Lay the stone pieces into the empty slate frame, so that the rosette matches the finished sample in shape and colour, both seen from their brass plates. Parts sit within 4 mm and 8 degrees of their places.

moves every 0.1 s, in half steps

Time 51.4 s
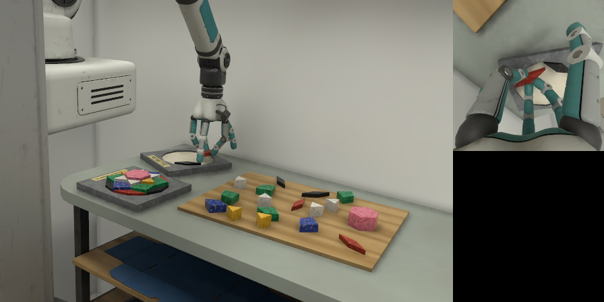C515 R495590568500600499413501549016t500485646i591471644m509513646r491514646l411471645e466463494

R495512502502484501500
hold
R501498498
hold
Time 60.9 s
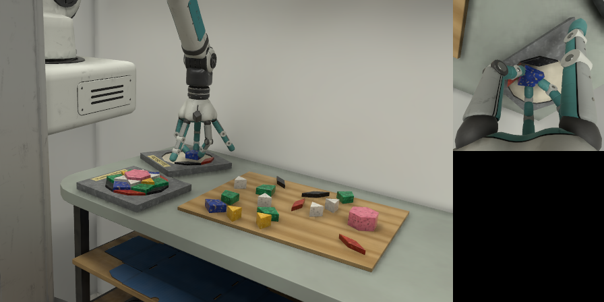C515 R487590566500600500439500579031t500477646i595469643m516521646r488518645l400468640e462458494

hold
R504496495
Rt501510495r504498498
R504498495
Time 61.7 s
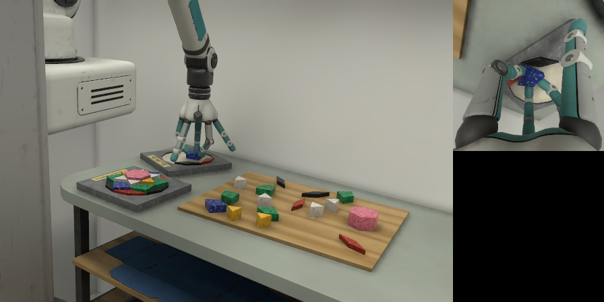C515 R488590565500600500438500578031t500477645i595469643m516521646r488519645l400467640e462458494

R503500503500472500500
R502508501500480500500
R501516498t501510495m491488493r503498499
R501514498
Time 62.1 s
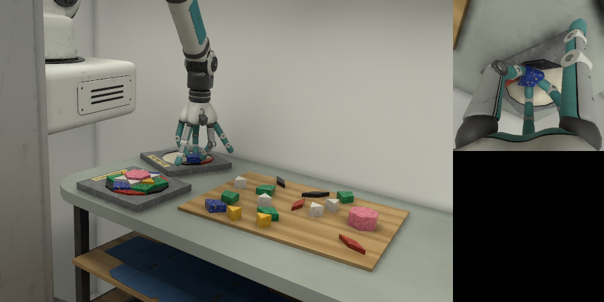C515 R488592566500600500429500571031t500477645i595469643m516521646r488519645l400468640e462460495

R501508498500498500500
R506504491500496500500
R509502488500494500500t501507497i504499498m494490495r503498499
R508500490t500502499i501500499m498497499r501499500
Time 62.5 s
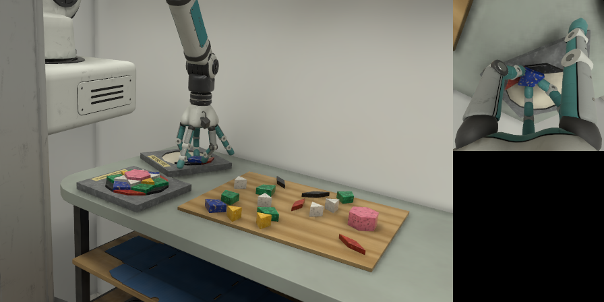C515 R489594565501600500427500569032t500477645i595469643m515521646r487519645l400468640e463461495

R502500494500498500500t500499500i499500500m501500500r500501500
Ri499500501
Rt500499500m500500499r499501500
Rt500499500
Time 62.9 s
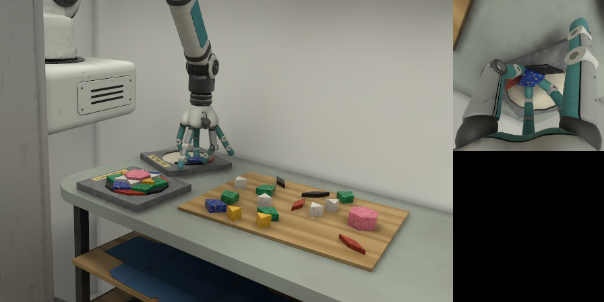C515 R489594565501600500427501568035t500476646i595469643m517523646r486520646l400468640e463461495

Rt500496500i502500499m502502500r497503500l498499498
Rt500494500i503499498m502503500
R501496498t500496500m502503500r498503500
R501482498500508500500i507498495m501501500r498502500l494498496
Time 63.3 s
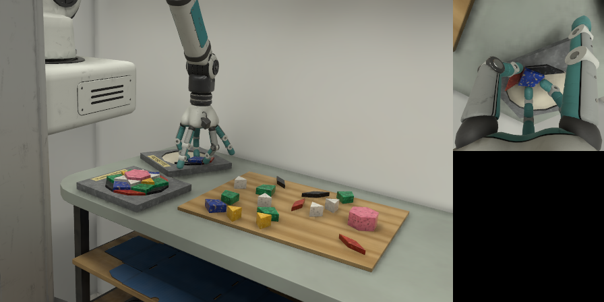C515 R489594564501600500427501568043t500471646i598468641m518526646r484523646l398467638e463461495

R504468495500518500500t500500501i515495487m500499501r500500501l488496490
R514454480502528501500t500503501m497496501r502497501
R526450461502534501500t500504501i510497491m495493501l493498494
R543464440500536500500t500505500m497496500r503496500
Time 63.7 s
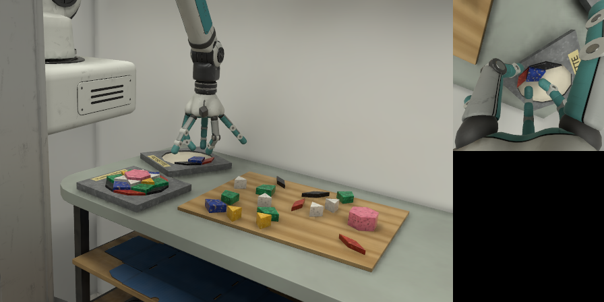C515 R492586561500600500441500581039t500473647i611464630m517523647r485522647l388463630e464453491

R554482425499536502500t500505500m496495500r502496500
R558494420499534502500t500504498i500500501m498497498r502496498
R559498418500534500500t500501500i501500500m499498500r501499500
R557498417498536499500t500503499i500500501m498497499r502498499
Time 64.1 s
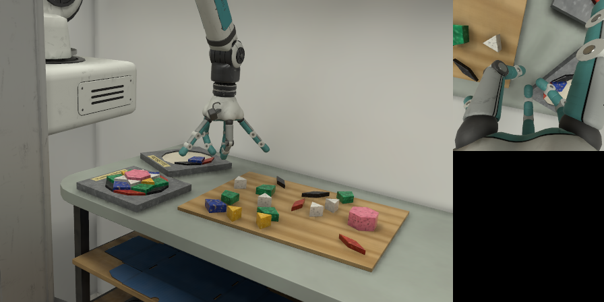C515 R505584542500600500468500595029t500477646i613463629m513518646r487518646l387463629e471446483

R557498417498536499500t500506498i496501503m496495498r503495498l502501502
R558498420500534500500t500499500i499500500m499499500r500499500l501500500
R558498420500534500500t500498501i501500499m501501501r499501501l500500499
R557498417500536500500i503499498l499500499
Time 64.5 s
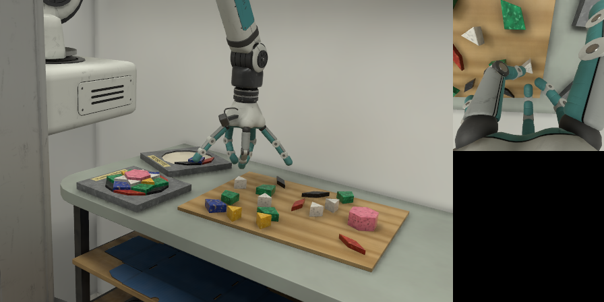C515 R516584527500600500491500600025t500479646i611464630m512516646r488516646l389464630e478441475

R557498417500536500500
R556498419498536499500
R556498419498534499500
R558500420500534500500
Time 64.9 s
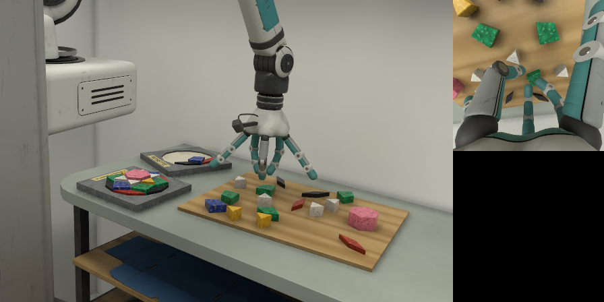C515 R529583509500600500518500598028t500478646i612464630m513517647r487518647l387464629e486439466

R556500419500536500500
R556498419498536499500
R556498419498534499500
R556498419501534498500
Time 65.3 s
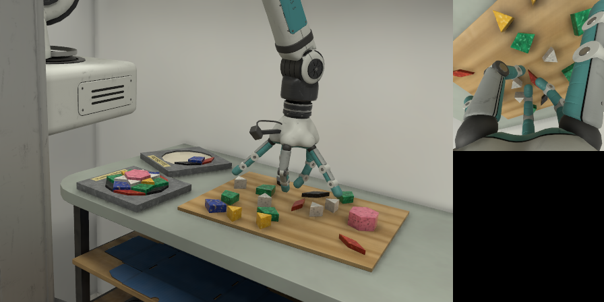C515 R543584489499600500547500589028t500478646i612464630m513517647r487518647l387464629e493438457

R556498419501536498500
R556498419498536499500
R556498419498536499500
R556498419500536500500
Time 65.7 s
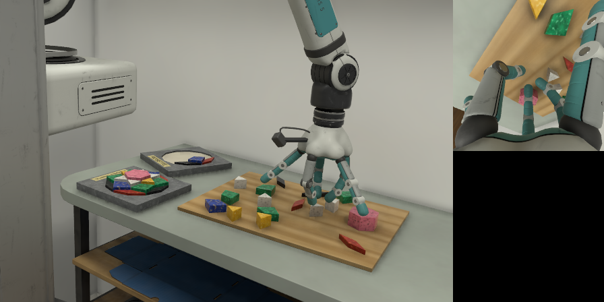C515 R554584474500600500567500575028t500478646i612464630m513517647r487518647l387464629e499439447

R553498420500534500500
R551500426498534499500
R544500434498534499500
R533504451500530500500
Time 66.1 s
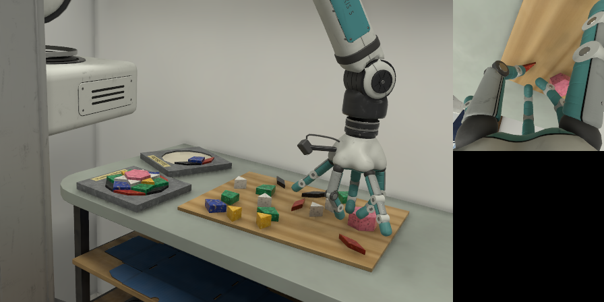C515 R567584456499600500585501552028t500478646i612464630m513517647r487518647l387464629e505442438

R522504468501522498500
R509502484499512497500
hold
hold
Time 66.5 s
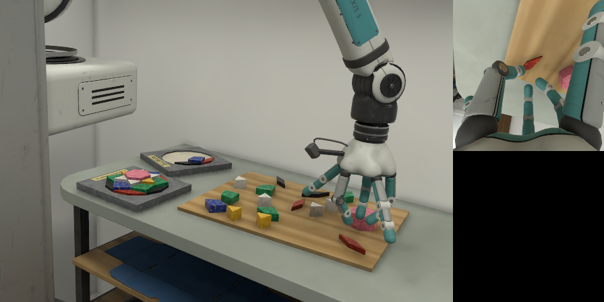C515 R569585453500600500589500545028t500478646i612464630m513517647r487518647l387464629e506443436

R496498499500500500500
hold
R496510499
R496532500
R497548503
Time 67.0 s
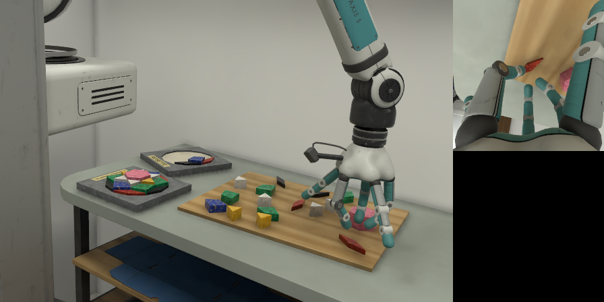C515 R569588453500600500589500545028t500478646i612464630m513517647r487518647l387464629e508446437

R497548501
R498538499t500503500m497497500r502497500
R498522499t500505500m497496500r503496500
R496508499t500505500m496495500
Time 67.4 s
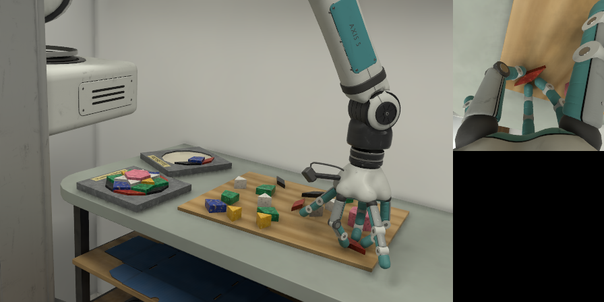C515 R569597454500600500589500545025t500479647i612464630m512517647r488517647l387464629e511452438

R498500499t500505500m496495500r503496500
Rt500505500m496495500r503496500
R496500499t500500499m500499499r503496500
Rt500502499m498497498r501499499
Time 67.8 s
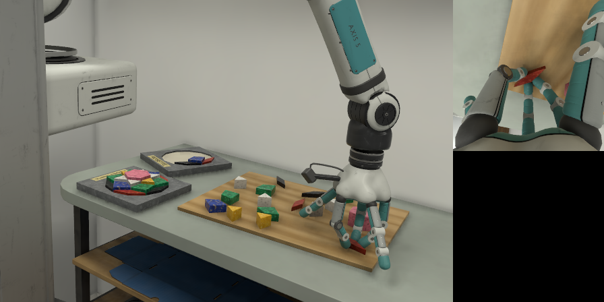C515 R569597454500600500589500545017t500482648i612464630m509513648r491513648l387464629e511452438

Rt500508496i499500500m495493496r503496497l502500502
Rt500513493i497501503m493490494r505493494l506502505
R496490499t500515492i494502505m492488493r507490494
R496472499i494502505l506502505
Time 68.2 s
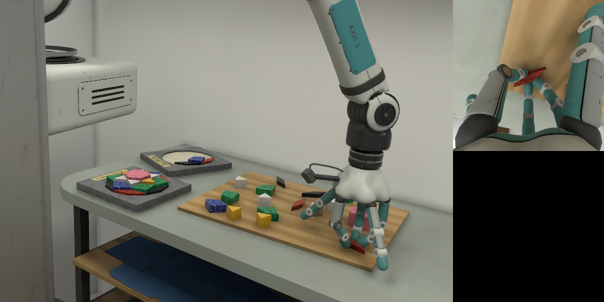C515 R569597454500600500589500545015t500484647i609465633m508513647r491512646l391465632e511452438

R490452509500498500500i494502505l506502505
R474436526i494502505r506491494l506502505
R455444549500498500500t500510495m496491495r504494496l506502504
R436468567l506502504
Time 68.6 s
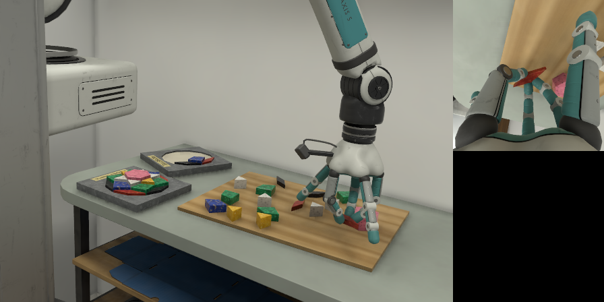C515 R564586459500600500589500546014t500484647i601467639m508512647r492512646l398467639e504442440

R428488579500498500500l506502504
R424496582l506502504
R424498582
R424498582502498501500t500511494m495490494
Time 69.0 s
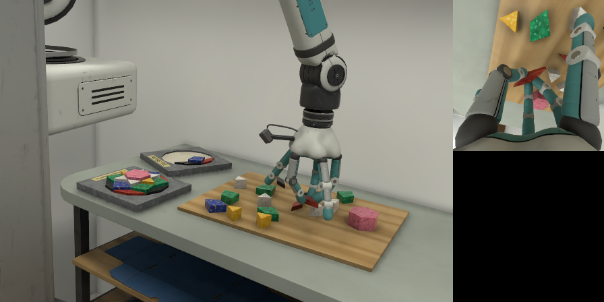C515 R548585477500600499588500547015t500483647i600467640m509512647r492512646l405469643e497438450

R426498582t500512494r504493496
R424498582499498502500t500512493m495489494r504493495
R425498580499498502500
R425498580502498501500
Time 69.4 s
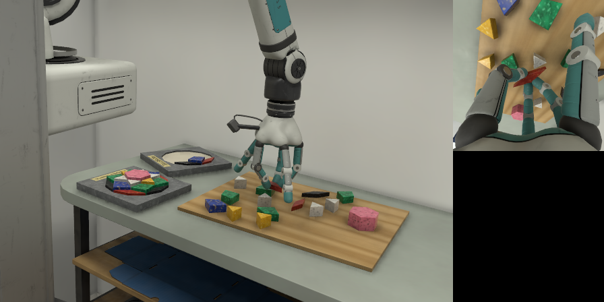C515 R531584496500600499587501549014t500483647i600467640m508512647r492511646l406470643e488436461

R425498580502498501500t500513493r505492495
R427498581m495488493
R427498581502498501500t500514493m494487493
R427498581
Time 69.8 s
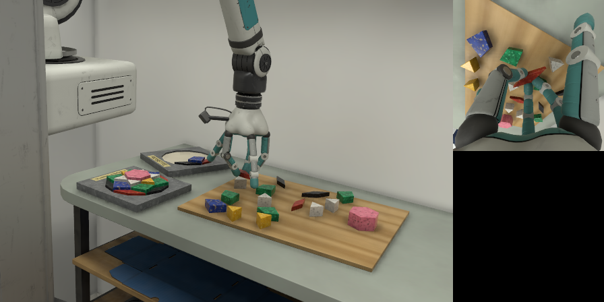C515 R515584514500600499587500550014t500484647i600467640m509512647r492511646l406470643e479437470

R427498581502498501500t500514492
R427498581500498500500
R427498581500498500500
R425498580502498501500
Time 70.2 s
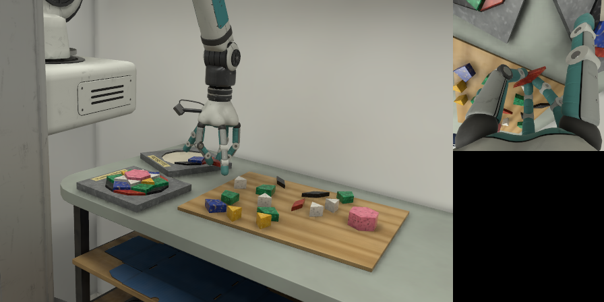C515 R501584530500600499586500551014t500484647i600467640m509512647r492512646l406470643e469440479

R427498581502498501500
R427498581
R427500581502498501500
R428498579502496501500
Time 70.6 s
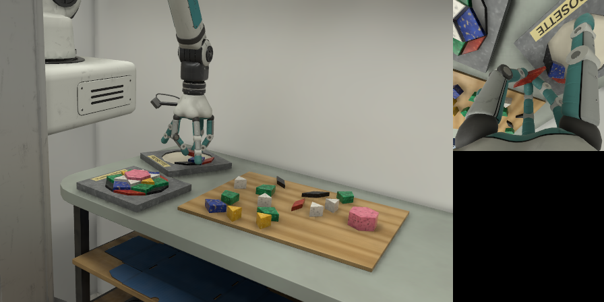C515 R483585550500600499585500552014t500484647i600467640m509512647r492512646l406470643e460445487

R431504576m495486492r504491495
R437514572
R452526554501498503500
R474532528
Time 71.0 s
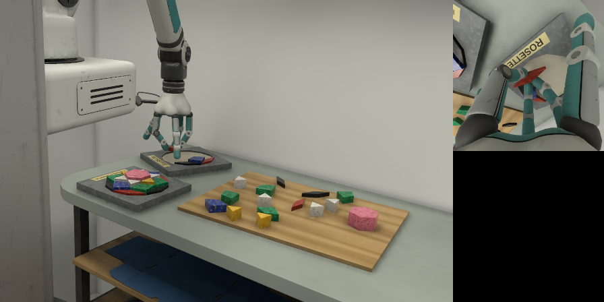C515 R469588566500600499584500554014t500484647i600467640m509512647r492511646l406470643e453454495

R490526509
R498512499
hold
hold
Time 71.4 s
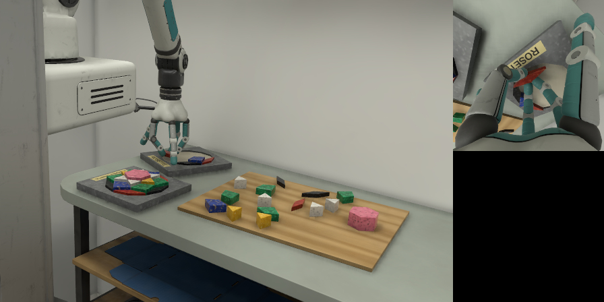C515 R468592567499600500584501554014t500484647i600467640m509512647r492511646l406470644e452457496

hold
R503500497
R506504496501502498500
R505510498
R501512496
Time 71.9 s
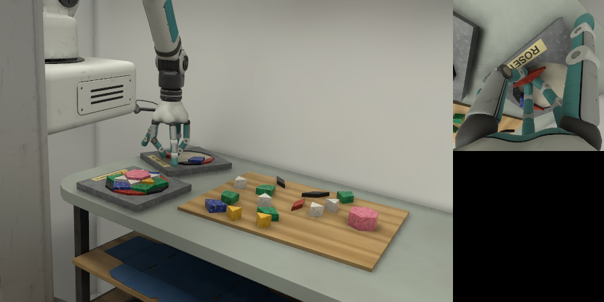C515 R468593567500600500585500553014t500484647i600467640m509512647r492511646l406470644e452458497

R500508496500498500500
R498502495t500511494m496489494r503494497
R498500495500498500500t500504498m499496498r501498499
Rt500499500m500501500r500501500
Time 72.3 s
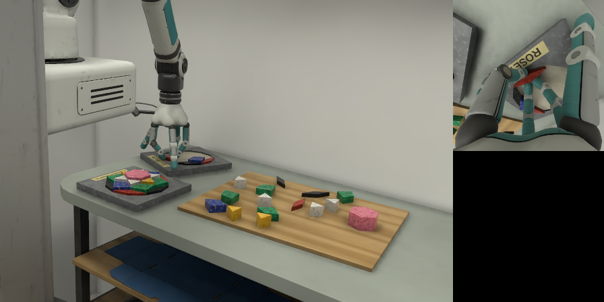C515 R468595567500600500584500554014t500483647i600467640m509512647r491512646l406470644e452459497

hold
Rt500499500m501500500r499500500
Rt500499500m501500499r499500499
Rt500496500m502502499r498502499
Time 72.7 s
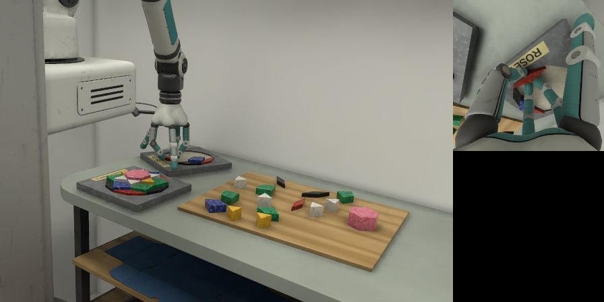C515 R468595567500600500584500554018t500482647i600467640m510514648r491513646l406470644e452459497

Rt500495500m502502499r497503499
R501496498t500495500m502502500r498502500
R501482498500502500500m501501500
R506464496500506500500t500498500i503499498m502502500r499502500l496499497
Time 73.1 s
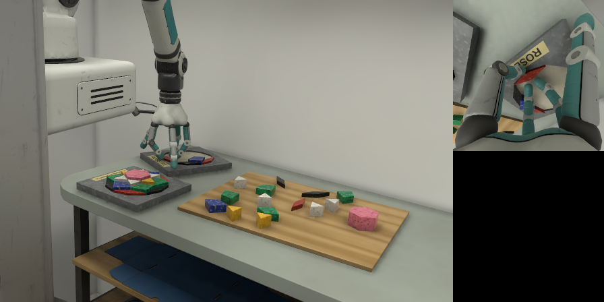C515 R468594567500600500584500554025t500478647i600467640m511516647r489515646l406470644e452458497

R527448487500510500500t500501500i507498495m502502500r499502501l490497493
R555444477502512501500t500501500l486495490
R580462467502512501500l488496491
R595484461500512500500i504499497l490497492
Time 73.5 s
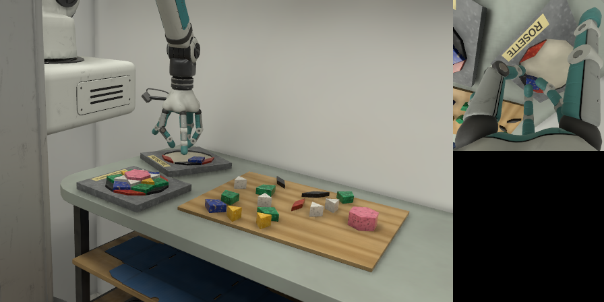C515 R476584564500600501588500547028t500478647i605466636m513518647r487517646l396466636e457450492

R603496459498512499500i504499497
R602498461500512500500i504499497l496498496
R603498459500512500500i504499496
R603498457500514500500i504499496
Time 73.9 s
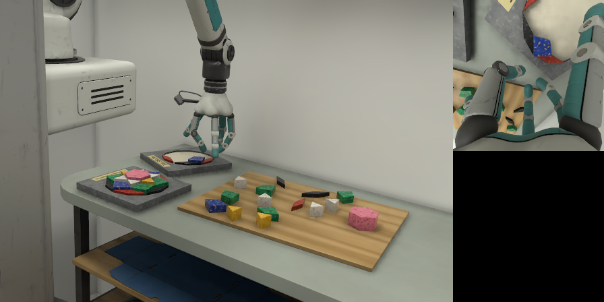C515 R501583554500600500592500538028t500478647i609465633m513518647r487517647l388464630e469450487

R603498459500514500500i504498496l499500499
R603498459500512500500
R601500458498512499500
R600498460499512497500
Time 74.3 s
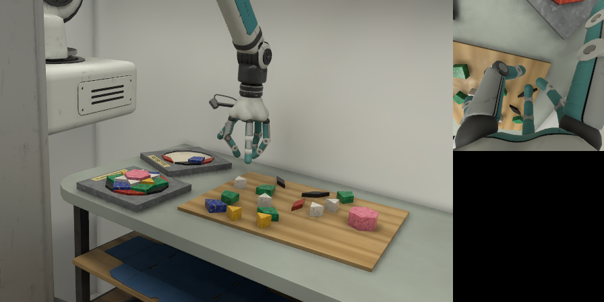C515 R523584546499600500596501529028t500478647i613463629m513518647r487517647l388463629e480453482

R595500461501512498500
R588500464501512498500
R565504472500510500500
R542506482500508500500
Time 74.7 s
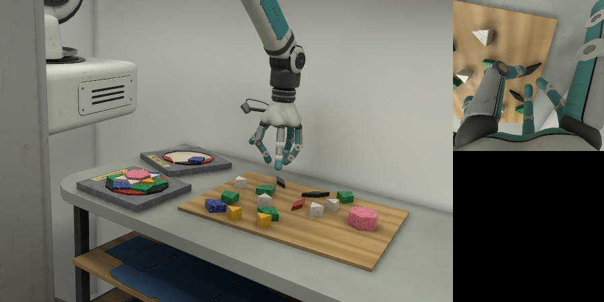C515 R542584538499600500598501520028t500478647i613463629m513518647r487517647l388463629e489458478

R519502490
hold
hold
R498498499
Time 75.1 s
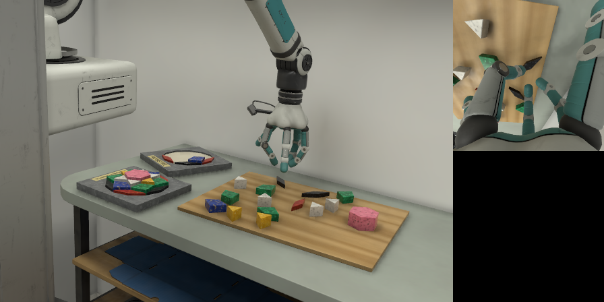C515 R544585537500600500598500519028t500478647i613463629m513518647r487517647l388463629e490459478

R500502500
R498522499
R496542499
R498550499
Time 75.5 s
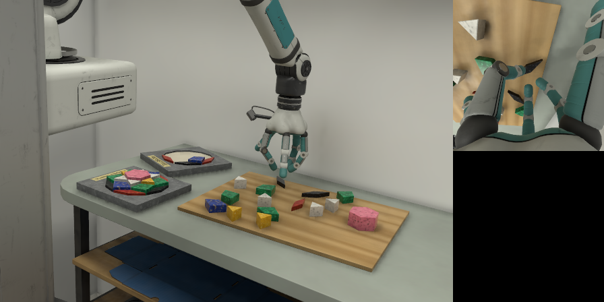C515 R544590537500600500598500519028t500478647i613463629m513518647r487517647l388463629e491463479

R501544498t500502500m498498500r501499500
R499530497t500505500m496495500r503496500
R499516497
Rt500505500m496495499r503496500
